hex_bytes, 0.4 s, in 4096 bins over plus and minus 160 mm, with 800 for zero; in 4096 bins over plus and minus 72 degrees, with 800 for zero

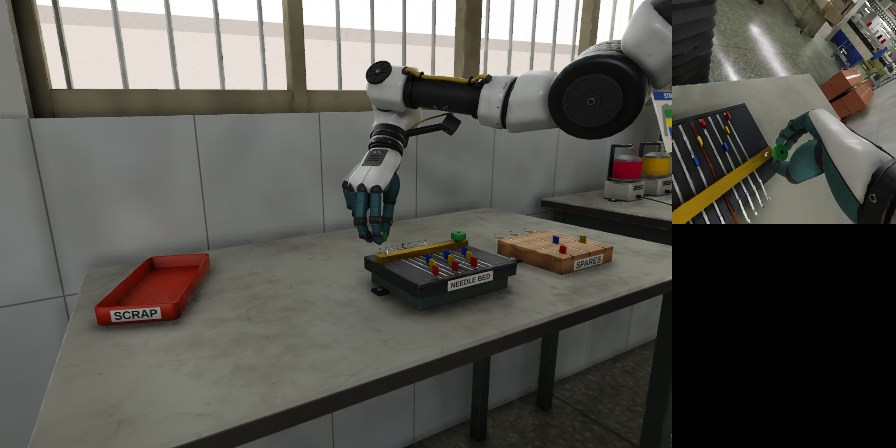R 65 174 653, 0 100 0, -55 0 -84, 19, tips 16 29 124, 23 62 125, 6 63 124, -10 43 55, -22 42 51. Base. Camera 267, -1 23 97, 100 4 0

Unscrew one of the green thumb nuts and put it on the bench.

66A8D37FD805800C06F5680E83B7EC7FF7F47FE8007F4800800800800800800800800800800
